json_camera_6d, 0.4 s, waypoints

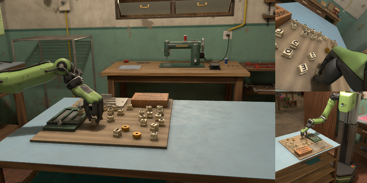R -165 103 1012, 4 95 30, 91 9 -41, 8, tips 15 29 125, 15 61 125, 7 44 73, -10 40 65. Base. Camera 407, -3 -96 -27
{"arm": {"position": [-0.165, 0.103, 1.012], "rotation": [0.423, -0.291, 0.858, 0.905, 0.092, -0.415], "gripper": 0.008, "thumb": [0.015, 0.029, 0.125], "index": [0.015, 0.061, 0.125], "middle": [0.007, 0.044, 0.073], "ring": [-0.010, 0.040, 0.065]}, "base": [0.000, 0.000, 0.000]}

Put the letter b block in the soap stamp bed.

{"arm": {"position": [-0.166, 0.084, 1.008], "rotation": [0.438, -0.290, 0.851, 0.898, 0.096, -0.430], "gripper": 0.000, "thumb": [0.015, 0.033, 0.125], "index": [0.016, 0.058, 0.124], "middle": [0.007, 0.044, 0.071], "ring": [-0.010, 0.041, 0.063]}, "base": [0.000, 0.000, 0.000]}
